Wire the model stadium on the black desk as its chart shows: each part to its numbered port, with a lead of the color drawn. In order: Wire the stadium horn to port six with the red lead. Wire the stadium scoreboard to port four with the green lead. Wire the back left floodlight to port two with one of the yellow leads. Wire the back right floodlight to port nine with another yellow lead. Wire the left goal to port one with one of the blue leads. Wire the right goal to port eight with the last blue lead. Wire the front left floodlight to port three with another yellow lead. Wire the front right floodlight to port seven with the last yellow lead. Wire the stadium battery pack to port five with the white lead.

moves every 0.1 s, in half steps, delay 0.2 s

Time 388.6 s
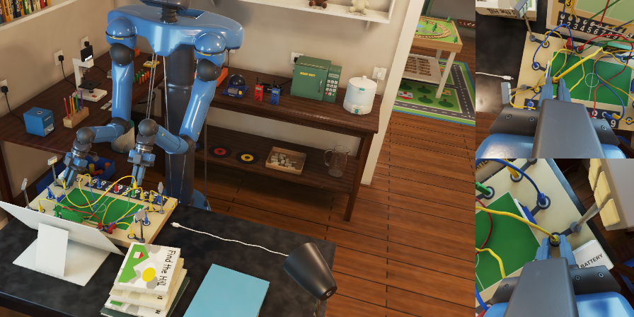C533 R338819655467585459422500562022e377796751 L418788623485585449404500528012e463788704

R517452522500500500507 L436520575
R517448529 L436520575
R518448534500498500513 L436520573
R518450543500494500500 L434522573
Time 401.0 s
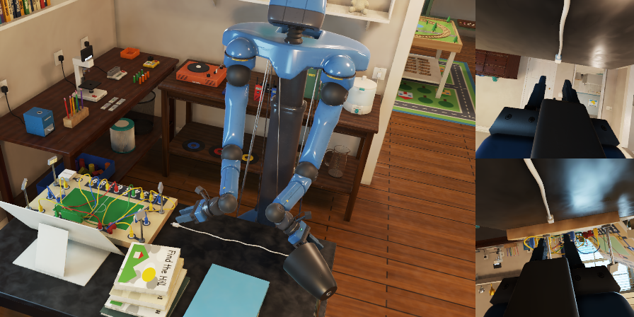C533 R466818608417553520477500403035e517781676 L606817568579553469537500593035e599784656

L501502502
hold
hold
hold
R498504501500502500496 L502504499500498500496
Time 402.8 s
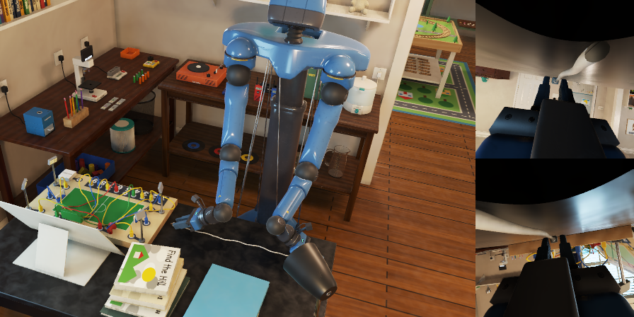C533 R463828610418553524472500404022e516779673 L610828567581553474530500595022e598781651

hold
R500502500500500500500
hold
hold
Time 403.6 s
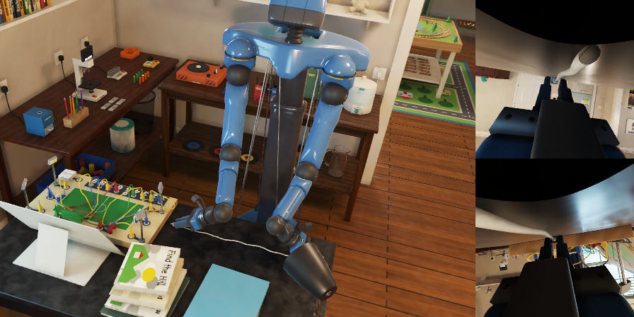C533 R463828610419553524471500404012e516779673 L610828567581553475530500595012e598781651

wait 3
R498496501 L501498498
R498488501 L502490499
R503474503495502497500 L499476504497498505500
R507462510488504495500 L498462513493496511500
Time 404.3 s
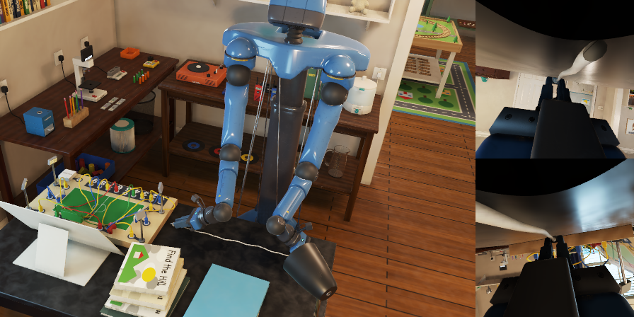C533 R463827610419553524472500404012e515779674 L610828567581553475530500595012e599782652

R515454523476508490500 L496452528485492521500
R523448533465514488500 L496448541478486532500
R527446540457516484500 L495446545474484537500
R527446542453516483500 L494446548470482538500
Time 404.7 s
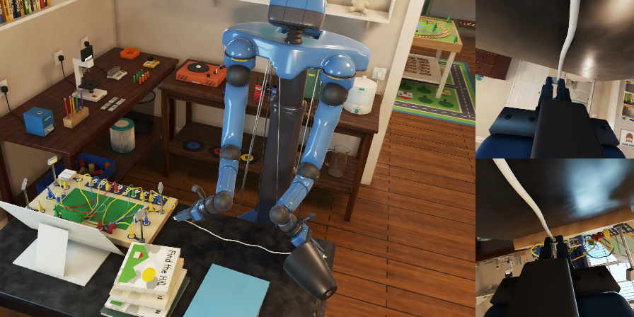C533 R466818614424562518465485407012e516785683 L609818572573563473523515596012e603787659

R527448540453518483500 L492448548470482540500
R527450540455518482500 L492448550472482540500
R527452542455518482500 L497452551474482539500
R527454546455516482500 L499456552472482540500
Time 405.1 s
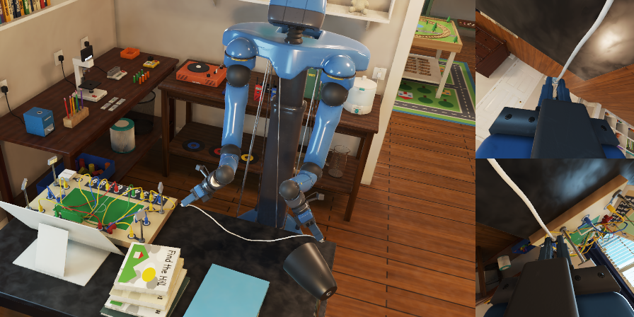C533 R472806623435576502451460422012e516791696 L607806583555576466502540592012e608792669

R525456549455516482500 L498456555472482540500
R526458553453518483500 L498456557472482540500
R526458551455518482500 L500458556472484540500
R523460547459516483500 L502462554474484537500
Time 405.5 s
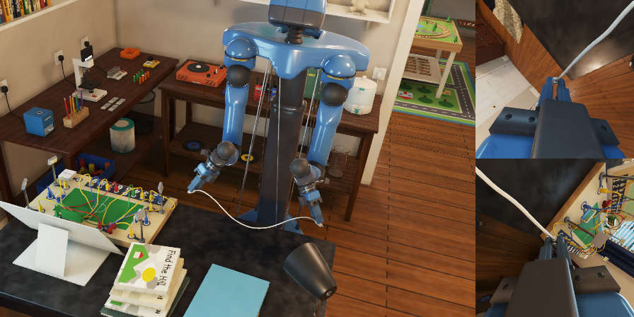C533 R478796634445581481436444447012e517795709 L607796595536581455476555580012e614795680

R517470535469512488500 L500470540481488529500
R511482522481508491500 L499482523489492518500
R505492509491504497500 L499492511494496508500
hold
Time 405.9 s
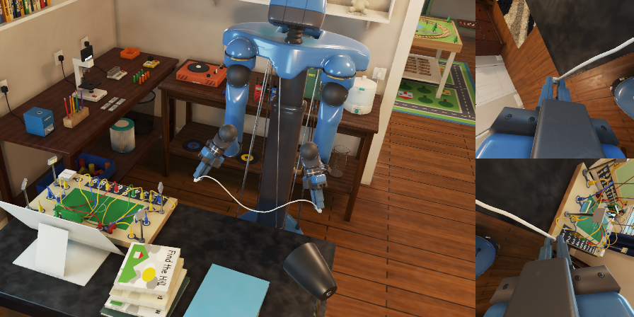C533 R482789642450580466427441467012e518797719 L607790604523580445457559568012e619797689

R499500498500500500500
hold
hold
hold
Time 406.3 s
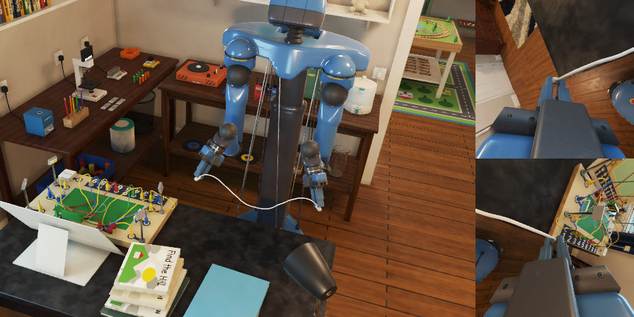C533 R482789642450580466426441468012e518797720 L607789604522580444456559567012e619797690

hold
hold
hold
hold
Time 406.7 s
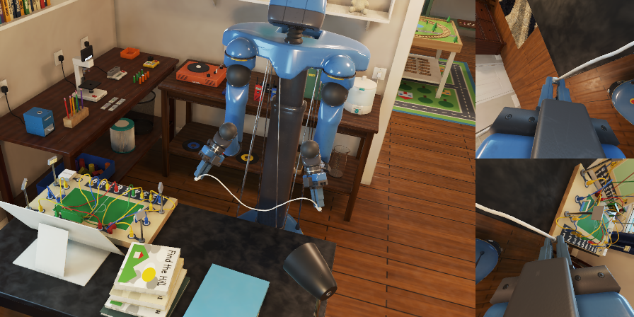C533 R482789642450580466426441468012e518797720 L607789604522580444456559567012e619797690

hold
hold
B500496500
B500490500
B500483500
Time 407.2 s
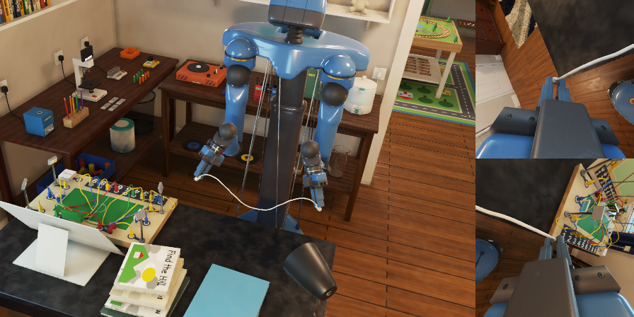C533 R482789642450580466426440468012e518797720 L606790604522580444456559568012e618797690

B500476500
L496498501 B500470500
B500464500
B500458501
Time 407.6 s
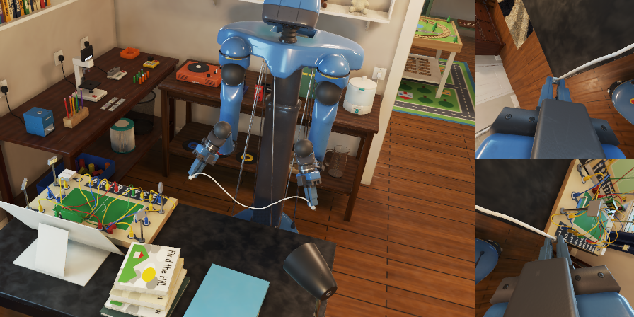C533 R472789645450580466426440468012e508797723 L597789607522580444456559567012e609797693

B500453501
B500449500
B501445500
B501442501
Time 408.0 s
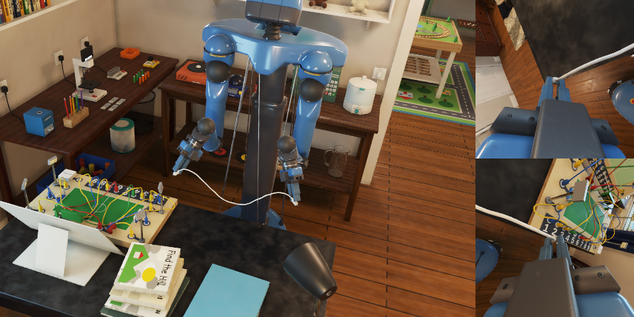C533 R453789651450580466426440468012e489797729 L578790613522580444456559567012e590797699

B500440501
B500438500
B500437500
B500437501
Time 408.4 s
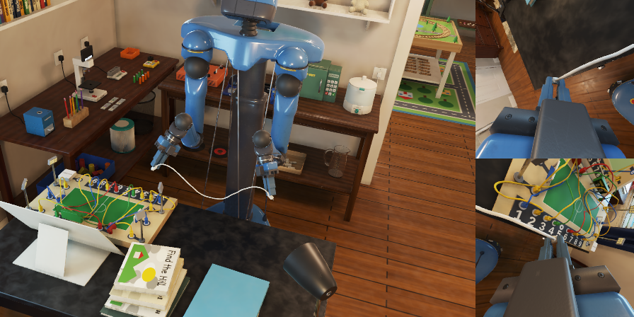C533 R428789658450580466426440468012e463797736 L553790621523580444456559567012e564797706

B500439501
B501440500
B500442500
B500445500
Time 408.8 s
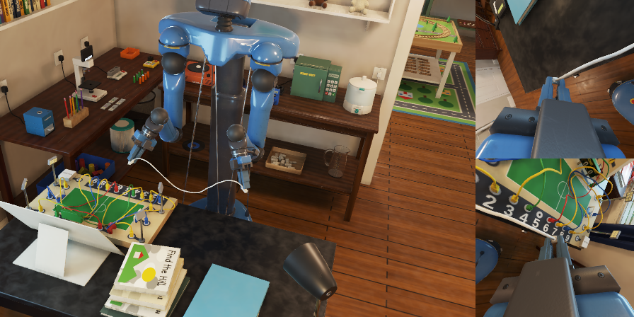C533 R404789665451580465426441468012e444797742 L529789628523580444456559567012e545797712

B500449500
B501453501
B500458501
B500464500
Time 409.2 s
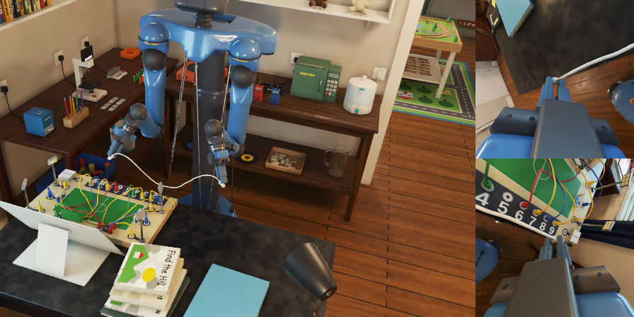C533 R379789672451580465426441468012e415797750 L504789635523580444456560567012e516797721

B500471500
B500477500
B500483500
B500490500
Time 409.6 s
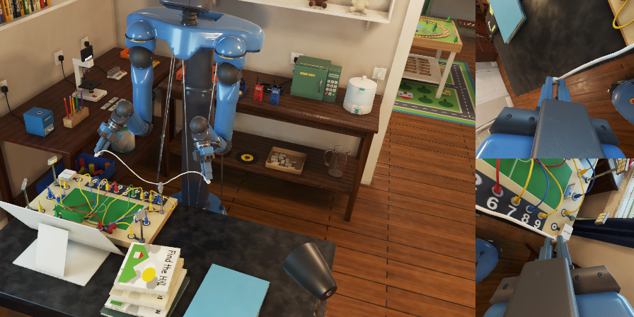C533 R366789676451580465426441468012e402797754 L491789639523580444456560567012e503797725

hold
hold
R496494499498504499500 L490496501497498505500
R482492501494508493500 L470488505495496510500
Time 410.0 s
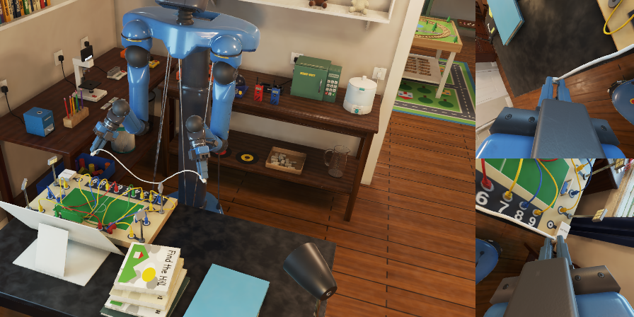C533 R364789676451580465426441468012e400797755 L489789640523580444456559567012e501797725

R464486504488516489500 L442480509492494517500
R450482507483522486500 L421474509488494522500
R445478506481524487500 L411470510487492527500
R445476506481524487500 L411468510486492531500
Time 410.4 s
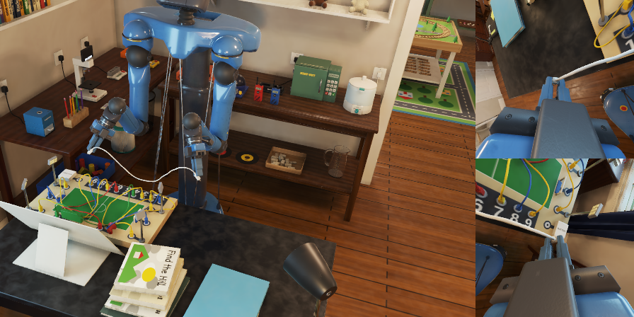C533 R357786677453581464419444481012e398796752 L478786641516578440446558561012e499797723

R447478505479524485500 L413470509489492534500
R445478506479524485500 L414472505493492533500
R443476506479524485500 L425476485498490530500
R445478504479524485500 L436482461502488527500
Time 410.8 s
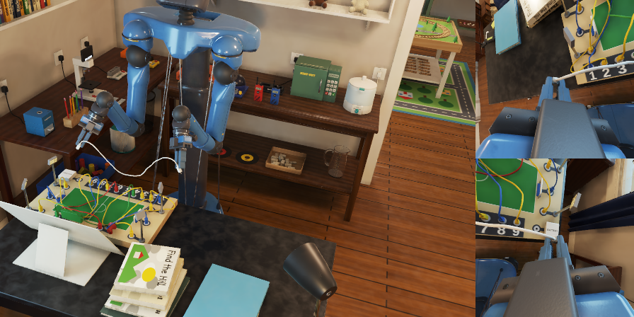C533 R345782678455580460412453505012e394796748 L459779643502575434429547553012e493795719

R456482499481524485500 L448490436507486525500
R468484491481524485500 L458496421513484523500
R491488476482524482500 L462496413517482522500
R510494464484522482500 L460498414516482520500
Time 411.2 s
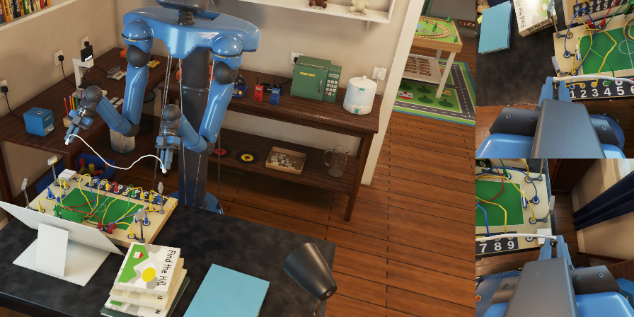C533 R335777678457579456410466528012e388794744 L446777630495579438416530546012e483791706

R523506464486522479500 L457506431516482518500
R529514473487520479500 L451518454516484518500
R531524487491520478500 L442532482510484520500
R532534497494520479500 L440540501506486519500
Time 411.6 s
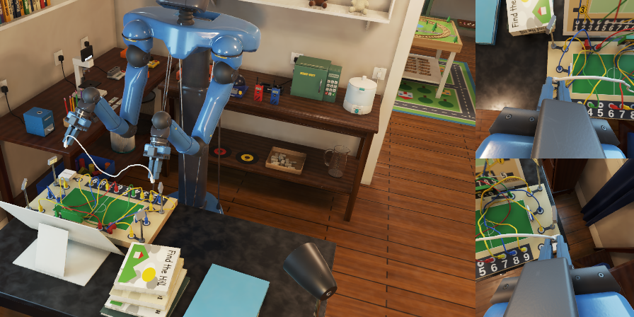C533 R339778670461580455413484546012e388793740 L436778615491585448408512537012e476783693

R532542501496518480500 L450536508502490514500
R531548499497514484500 L467526508501494510500
R523562500499510490500 L485514505500496506500
R513574500
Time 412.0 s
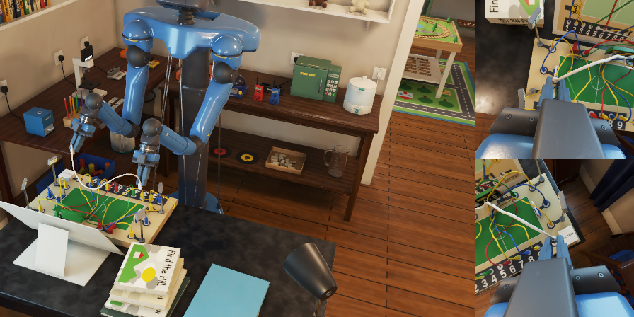C533 R346788670467584457418498558012e391795745 L426786616486585449404501529012e474784695

R506580500499500498500
R502580501
R499566502
R498550501
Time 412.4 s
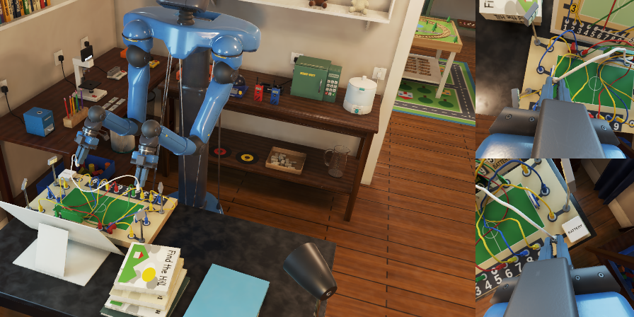C533 R348805670469585458420500559012e397797755 L425786616485585449404500528012e474784695

R500532500
R502518499
hold
R500502500
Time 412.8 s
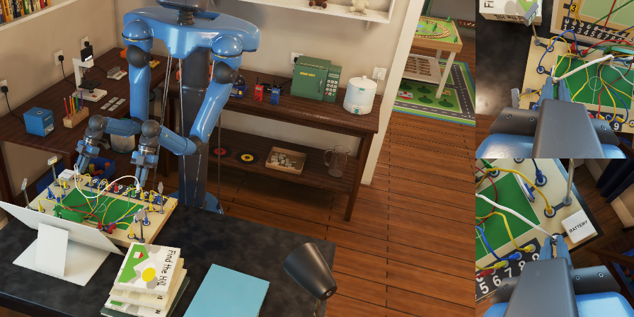C533 R348813670468585457419500559012e399797759 L425786616485585449404500528012e474784695

hold
hold
hold
hold
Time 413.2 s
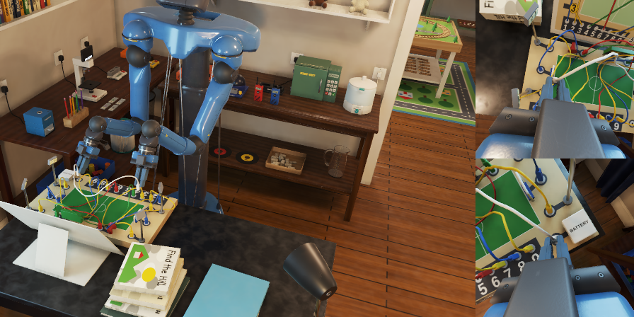C533 R348813669468585457419500559012e399797759 L425786616485585449404500528012e474784695

hold
hold
hold
R499504502
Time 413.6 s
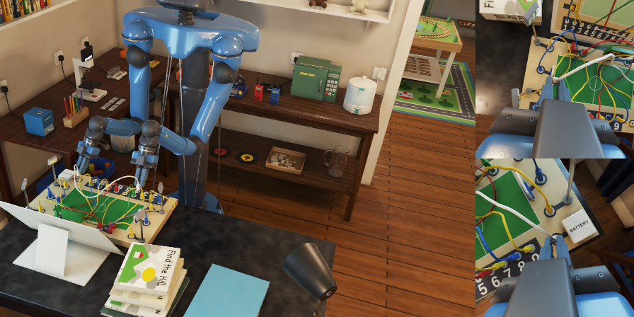C533 R348813670468585457419500559012e399797759 L425786616485585449404500528012e474784695

R499510502
R498514501
R498514501
R498516501
R501518502
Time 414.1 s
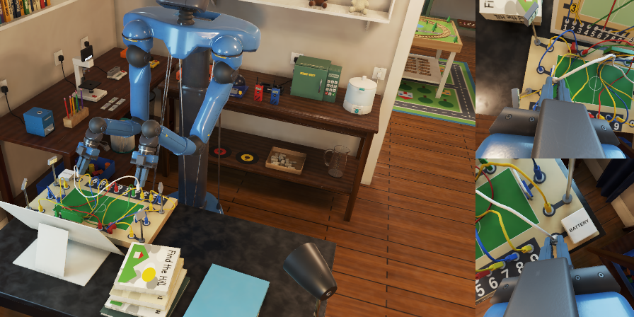C533 R347816670468585457419500559012e400797760 L425786616485585449404500528012e474784695

R500516500
R501520502
R498522501
R498524501
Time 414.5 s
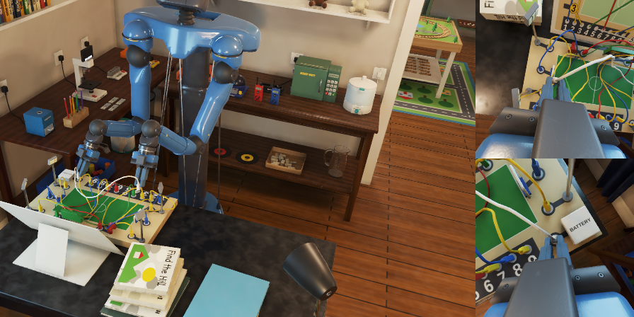C533 R347818670468584456419500559012e400797762 L425786616485585449404500528012e474784695

R498524501
hold
hold
R501510502
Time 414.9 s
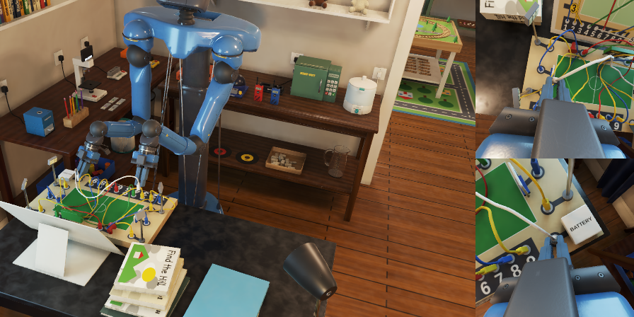C533 R347820670468584456419500559012e401797762 L425786616485585449404500528012e474784695

R501506502 L498500499
R501500502
R501494502
hold
hold
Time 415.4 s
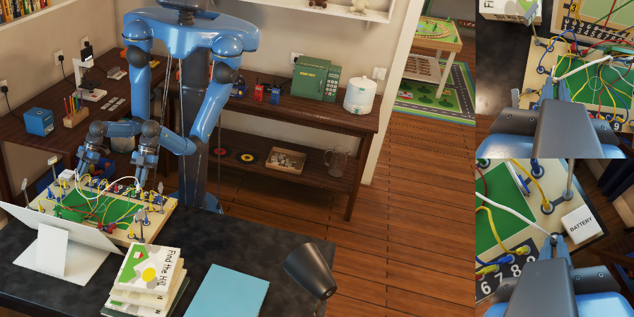C533 R347820670469585457419500559012e400797762 L425786616485585449404500528012e474784695

hold
R501494502500500500510
hold
hold
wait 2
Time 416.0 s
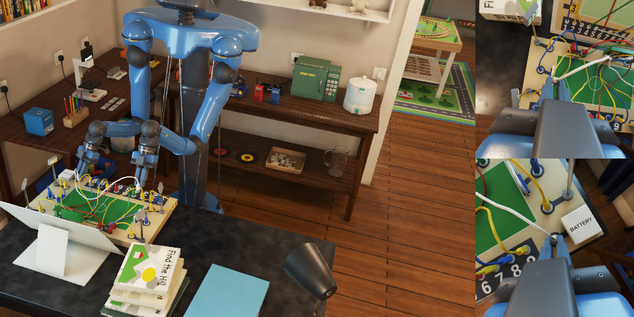C533 R347819670469585457419500559017e400797761 L425786616485585449404500528012e474784695

hold
L497502505
L493504512
R501494502 L488508529
